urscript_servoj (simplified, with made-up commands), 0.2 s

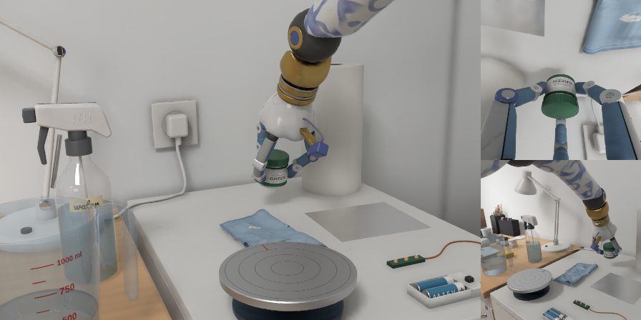R joints -6 63 5 56 -9 32 -54, 795 104 70, 50 5 -87, 32 92 24, 41, tips 0 -31 146, 26 16 146, -21 12 145. Torso joints 470. Camera -17 459 308, 91 -33 -25, -35 -94 -3
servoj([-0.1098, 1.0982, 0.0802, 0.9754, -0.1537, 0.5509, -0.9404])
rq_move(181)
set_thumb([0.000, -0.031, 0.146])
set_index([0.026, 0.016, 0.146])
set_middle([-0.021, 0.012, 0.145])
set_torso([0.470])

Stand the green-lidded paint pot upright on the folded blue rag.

servoj([-0.1686, 0.9575, 0.0517, 1.2321, -0.1590, 0.4890, -0.8654])
rq_move(208)
set_thumb([0.000, -0.018, 0.142])
set_index([0.010, 0.002, 0.139])
set_middle([-0.013, 0.008, 0.141])
